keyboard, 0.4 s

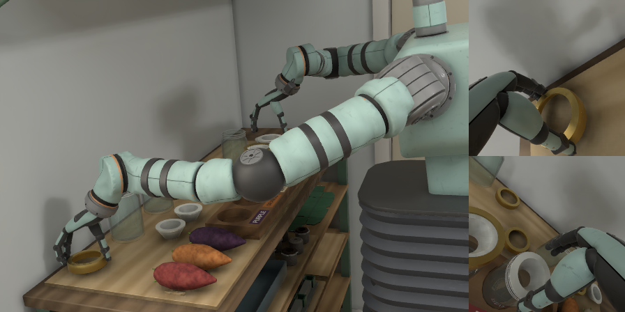R 59 379 1419, 0 100 -2, -86 1 51, 77, tips 12 -4 105, 18 85 105, 4 85 106. L -345 504 1018, 0 100 0, 100 0 -3, 72, tips 12 3 105, 17 -81 106, 3 -82 106. Base. Camera 539, -3 30 95, 100 9 0

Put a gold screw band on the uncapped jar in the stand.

R> d5 r1 w20 k13 q4 j7 z4 thumb 0 -2 -1 index 0 1 -1 middle 0 1 0 L> d8 r79 w7 e1 x14 middle 1 -1 0
